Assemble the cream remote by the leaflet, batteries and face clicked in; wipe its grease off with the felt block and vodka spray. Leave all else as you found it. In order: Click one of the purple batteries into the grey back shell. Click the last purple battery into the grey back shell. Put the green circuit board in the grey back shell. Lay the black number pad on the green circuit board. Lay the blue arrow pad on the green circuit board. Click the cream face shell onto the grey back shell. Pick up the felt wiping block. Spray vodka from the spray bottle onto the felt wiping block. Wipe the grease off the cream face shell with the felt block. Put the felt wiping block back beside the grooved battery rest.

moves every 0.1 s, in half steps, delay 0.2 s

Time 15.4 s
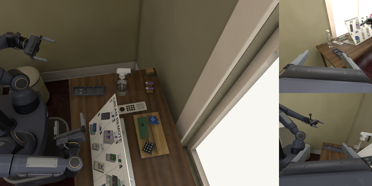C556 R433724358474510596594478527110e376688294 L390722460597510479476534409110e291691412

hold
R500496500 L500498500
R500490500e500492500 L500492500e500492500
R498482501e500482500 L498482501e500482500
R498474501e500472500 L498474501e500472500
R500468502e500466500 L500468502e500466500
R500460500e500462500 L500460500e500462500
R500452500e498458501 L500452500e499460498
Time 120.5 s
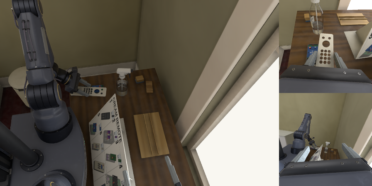C556 R513647286474510596593478528110e457612222 L444751412571571504506499400057e398634429

L493516498
L497504500500498500500
hold
L500498500
L500498508
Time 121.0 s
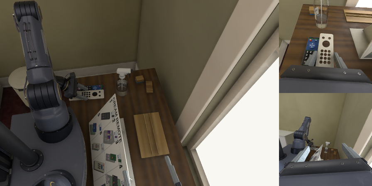C556 R513648286474510596593478528110e457612222 L442756412570571509513500401057e395641433

L498500524
L492502545501500499500
L490502566
L489508565
L493520542
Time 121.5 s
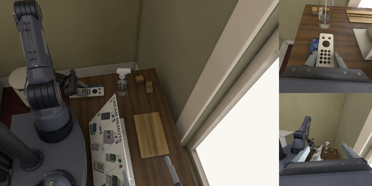C556 R513648286474510596593478528110e457612222 L441756420570571509513500401057e396639432

L496524520
L498522507
L499514501
L499508499
hold
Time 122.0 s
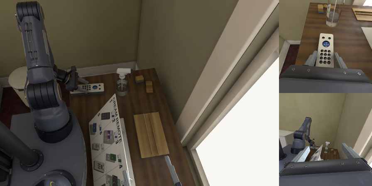C556 R513647286474510596593478528110e457612222 L440761427570571509513500401057e396643434

hold
hold
L499504499
L499510499e490514504
L500514500
L499516499
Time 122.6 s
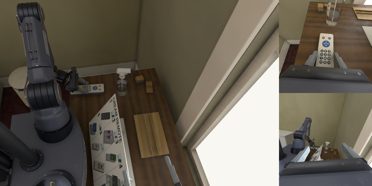C556 R513647286474510596593478528110e457612222 L440762426571570510513500401057e395644435

L499510499
L499502499
L499496499
L499490499499500501500
L500488500
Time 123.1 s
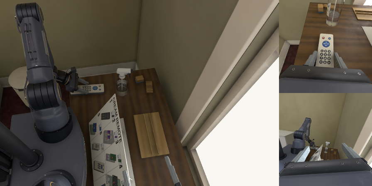C556 R513648286474510596594478528110e457612222 L440762426570570510513500401057e395644435

hold
hold
hold
L499506499
L499510499
L499508499
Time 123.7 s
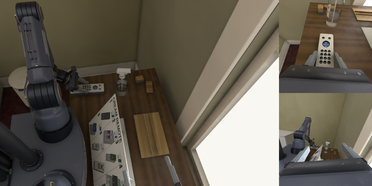C556 R513647286474510596593478528110e457612222 L440761427570570509513500401057e395643434

hold
hold
L497500500500500500510
L497500500500500500506
hold
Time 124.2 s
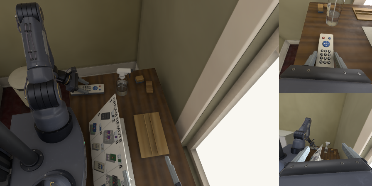C556 R513647286474510596593478528110e457612222 L440762426571570510513500401057e395644435

L500500500
L500496500
L500490500
L499484499
L500482497
